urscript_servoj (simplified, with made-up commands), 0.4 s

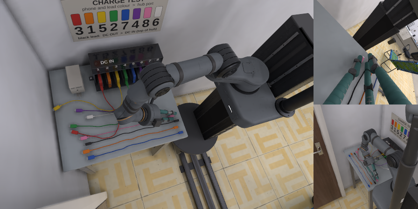R joints 17 -26 76 88 -17 85 -112, 349 12 33, -82 1 -57, -57 -1 82, 23. Torso joints 790. Base. Camera 678 267 960, -27 -32 -91, -94 30 17
servoj([0.3052, -0.4538, 1.3203, 1.5376, -0.2887, 1.4766, -1.9625])
rq_move(209)
set_torso([0.790])
set_base([0.000, 0.000, 0.0000])

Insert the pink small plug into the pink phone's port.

servoj([0.3004, -0.4401, 1.3559, 1.4969, -0.2984, 1.4778, -1.9624])
set_base([0.000, 0.000, -0.0006])
